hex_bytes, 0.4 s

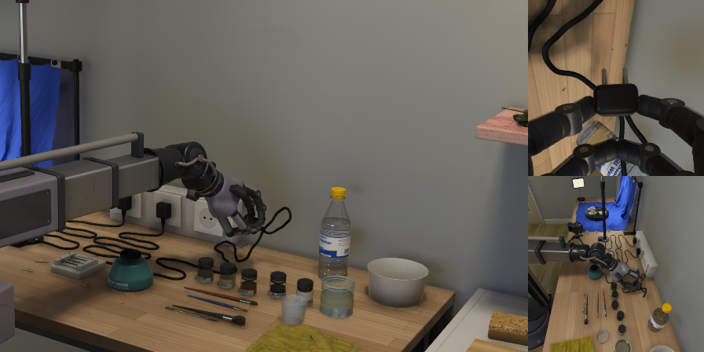R 6 584 1793, 59 64 49, 21 -71 67, 27, tips 18 -20 145, 18 22 145, -18 5 140, -18 -4 140. Camera 700, 1 26 97, 100 -4 0

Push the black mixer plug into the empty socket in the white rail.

9E67E278384F907D3FE89800800800800800800800800800800800800
